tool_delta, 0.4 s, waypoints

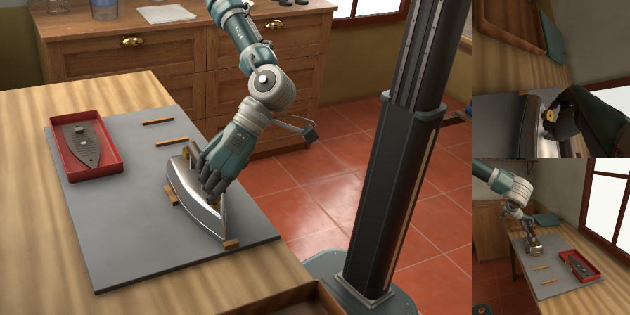R -11 576 738, -34 93 15, -40 0 -92, 7, tips 16 32 124, 16 64 125, 7 44 68, -10 40 61, -21 40 54. Base. Camera 669, 3 55 83, 100 -5 0

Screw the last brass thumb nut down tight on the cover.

R501500499504500511493t503535483i506463481m500500497r500501497l500500498 B500500500
